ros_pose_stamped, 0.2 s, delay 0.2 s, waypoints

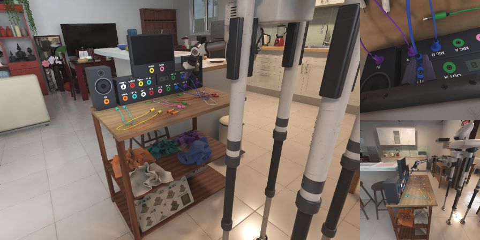R 868 -191 924, 53 0 -85, -1 100 -1, 13. Base. Camera -313 671 1209, 77 -51 -39, -57 -82 -5
pose: {position: {x: 0.8684, y: -0.1909, z: 0.9241}, orientation: {x: -0.007, y: 0.961, z: -0.003, w: 0.277}}
gripper: {position: 0.0126}
base: {forward: 0.0000, left: 0.0000, turn_left: 0.000}

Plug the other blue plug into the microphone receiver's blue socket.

pose: {position: {x: 0.8808, y: -0.1994, z: 0.9241}, orientation: {x: -0.003, y: 0.958, z: -0.004, w: 0.286}}
gripper: {position: 0.0000}
base: {forward: -0.0003, left: -0.0003, turn_left: 0.000}
